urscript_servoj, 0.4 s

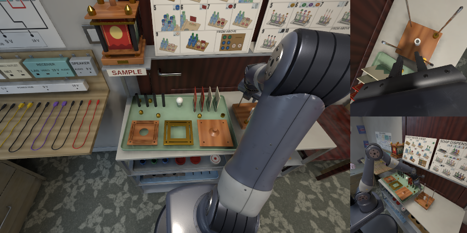R joints 23 30 91 -21 35 40, 527 -247 168, 32 -36 -88, -74 -67 0, 34. Torso joints 493. Base. Camera 16 149 692, 62 -3 -78, -6 -100 0
servoj([0.4013, 0.5166, 1.5830, -0.3642, 0.6100, 0.6907])
rq_move(176)
set_torso([0.493])
set_base([0.000, 0.000, 0.0000])

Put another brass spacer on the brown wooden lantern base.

servoj([0.3950, 0.5637, 1.6298, -0.1307, 0.4971, 0.2508])
